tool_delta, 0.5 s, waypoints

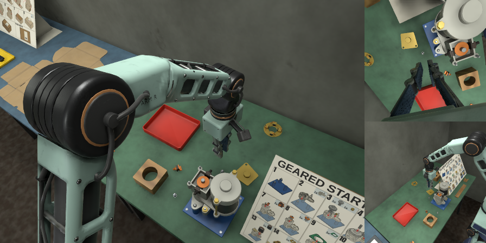R 52 689 417, 0 100 0, -67 0 -74, 16. Base. Camera 1719, -8 79 61, 100 10 0

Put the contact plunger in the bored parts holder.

R510599479499500488500 B500500500
